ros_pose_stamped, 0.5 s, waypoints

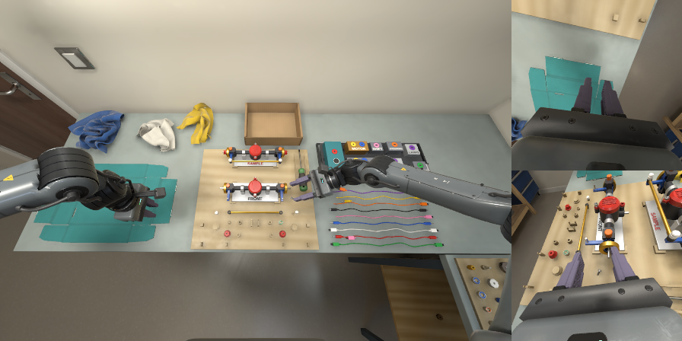R 435 -151 90, -14 82 -55, 99 16 0, 51. L 349 332 171, 0 0 -100, -100 1 0, 21. Base. Head 0 66. Camera 219 0 768, 41 0 -91, 0 -100 0
right_pose: {position: {x: 0.4353, y: -0.1513, z: 0.0904}, orientation: {x: -0.569, y: -0.672, z: -0.307, w: 0.361}}
right_gripper: {position: 0.0509}
left_pose: {position: {x: 0.3489, y: 0.3318, z: 0.1709}, orientation: {x: -0.705, y: 0.709, z: -0.001, w: 0.002}}
left_gripper: {position: 0.0213}
base: {forward: 0.0000, left: 0.0000, turn_left: 0.000}
head: {pan: -0.002, tilt: 1.152}

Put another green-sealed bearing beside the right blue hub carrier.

right_pose: {position: {x: 0.3853, y: -0.1312, z: 0.1004}, orientation: {x: -0.492, y: -0.841, z: -0.116, w: 0.194}}
left_pose: {position: {x: 0.3490, y: 0.3317, z: 0.1709}, orientation: {x: -0.705, y: 0.709, z: 0.000, w: -0.003}}
base: {forward: 0.0000, left: 0.0002, turn_left: 0.000}
